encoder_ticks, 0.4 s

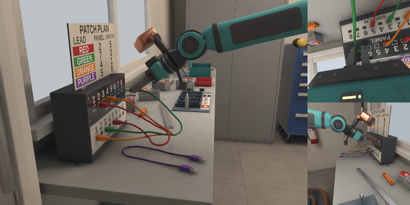R joints 9 -13 117 5 23 -6, 683 -93 154, 79 -9 -60, 12 99 0, 14. Camera 526 750 349, 11 -95 -27, -99 -11 -2
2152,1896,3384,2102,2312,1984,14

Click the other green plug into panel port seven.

2154,1910,3372,2121,2311,1960,0
